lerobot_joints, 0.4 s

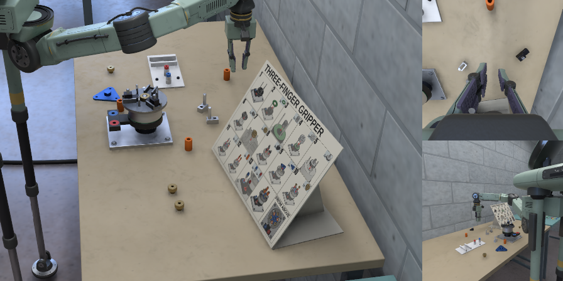R joints 27 112 -92 75 -69 94 125, 806 124 140, 0 -1 -100, 98 22 0, 24. Torso joints 618. Base. Camera 835 -1687 1139, -5 81 -58, 100 8 3
{"j1.pos": 27.0, "j2.pos": 111.6, "j3.pos": -91.7, "j4.pos": 74.6, "j5.pos": -69.0, "j6.pos": 94.1, "j7.pos": 125.4, "grip.pos": 20, "t1.pos": 618.2, "forward.pos": 0.0, "left.pos": 0.0, "turn_left.pos": 0.0}

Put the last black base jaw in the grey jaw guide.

{"j1.pos": 27.3, "j2.pos": 111.6, "j3.pos": -91.6, "j4.pos": 74.7, "j5.pos": -69.0, "j6.pos": 94.1, "j7.pos": 125.4, "grip.pos": 20, "t1.pos": 618.2, "forward.pos": -0.6, "left.pos": 19.5, "turn_left.pos": 0.0}
